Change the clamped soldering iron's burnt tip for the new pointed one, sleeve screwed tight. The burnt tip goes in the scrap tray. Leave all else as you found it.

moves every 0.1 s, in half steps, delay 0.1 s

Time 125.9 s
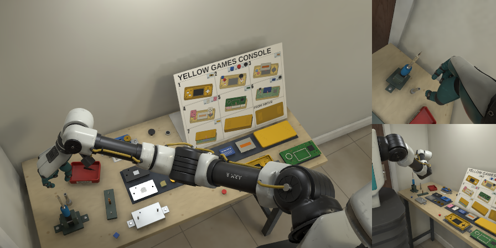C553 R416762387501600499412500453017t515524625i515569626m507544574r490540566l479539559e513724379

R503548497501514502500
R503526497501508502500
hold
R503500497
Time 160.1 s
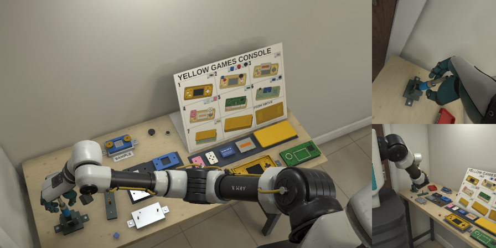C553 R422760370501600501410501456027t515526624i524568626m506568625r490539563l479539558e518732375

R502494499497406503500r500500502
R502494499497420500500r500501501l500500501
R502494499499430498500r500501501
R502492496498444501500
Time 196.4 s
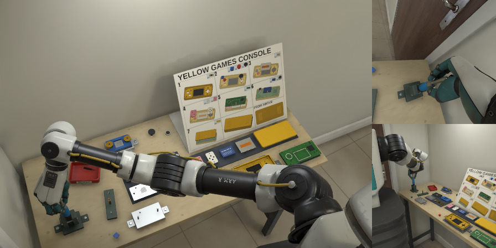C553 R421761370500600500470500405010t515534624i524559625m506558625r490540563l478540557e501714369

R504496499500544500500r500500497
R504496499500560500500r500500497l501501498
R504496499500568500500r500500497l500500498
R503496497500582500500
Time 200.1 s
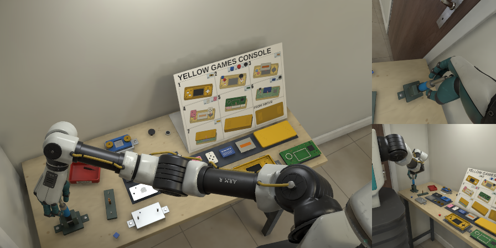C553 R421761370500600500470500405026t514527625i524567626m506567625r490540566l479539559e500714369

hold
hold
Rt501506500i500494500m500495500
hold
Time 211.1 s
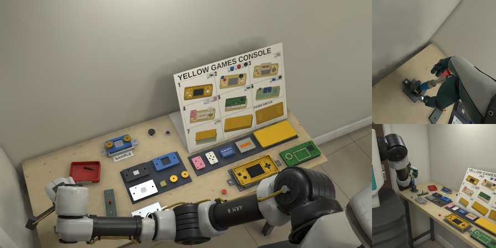C553 R422759369500600500437500577057t515511624i524583625m506583625r490540566l478540559e513738347

R501420502
R502404499
R503398497
R524410488
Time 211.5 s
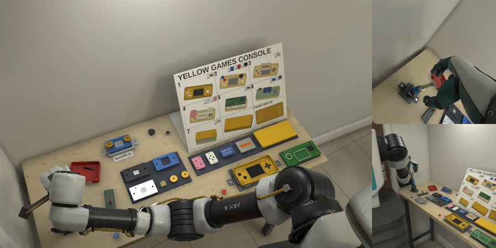C553 R422742369500600500437500577057t515511624i524583625m506583625r490540566l478540559e508733348

R549430477
R565450469
R567464468
R555476472
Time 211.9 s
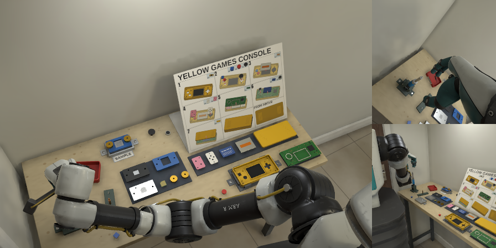C553 R432731365499600500437500578057t515511624i524583625m506583625r490540566l478540559e509734345

R539484481
R522492489
hold
hold
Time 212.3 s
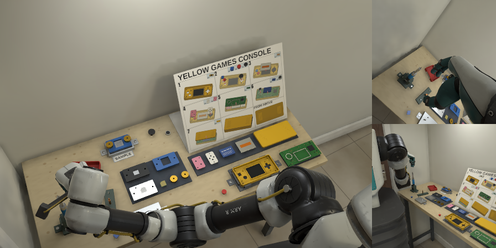C553 R438729362500600500437500577057t515511624i524583625m506583625r490540566l478540559e511736344

hold
hold
hold
hold
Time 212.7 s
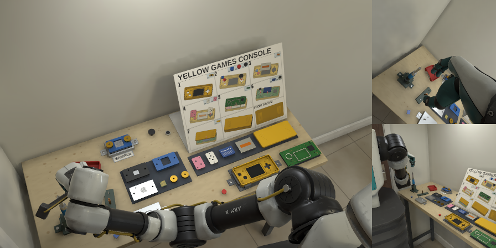C553 R438729362500600500437500577057t515511624i524583625m506583625r490540566l478540559e511736344

hold
hold
hold
hold
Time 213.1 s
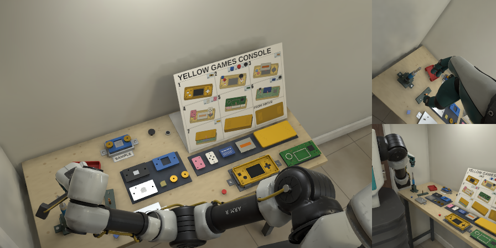C553 R437729362500600500437500577057t515511624i524583625m506583625r490540566l478540559e511736344

done
